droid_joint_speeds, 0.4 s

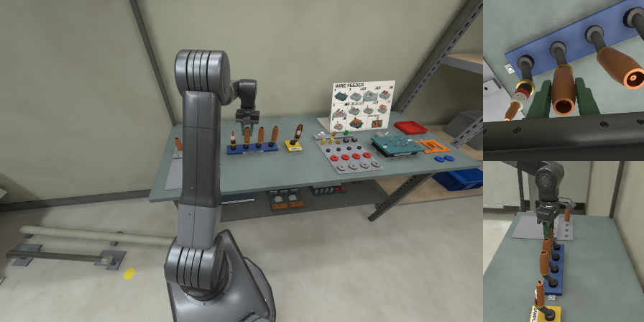R joints 37 43 62 0 74 3, 495 -408 132, 0 0 -100, -64 -77 0, 31. Torso joints 431. Base. Camera -97 -42 620, 62 -35 -70, -49 -87 0

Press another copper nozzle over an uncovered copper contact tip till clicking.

[0.00, 0.04, 0.03, 0.00, -0.08, -0.01, 0.99, -0.001, 0.000, 0.000, 0.000]
